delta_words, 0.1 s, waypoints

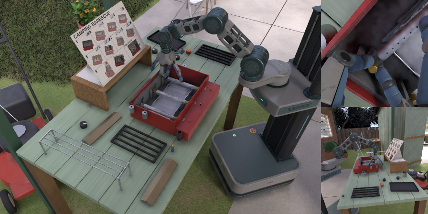R 23 1075 1311, 1 100 -1, -51 0 -86, 10, tips 0 -15 157, 97 0 156, 0 15 157, -97 0 156. Base. Camera 1167, -1 72 69, 100 1 0

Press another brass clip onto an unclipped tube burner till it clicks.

R right 1 up 1 tipaway 0 open 2t500498500i500500500m500502500r500500500 B500500500
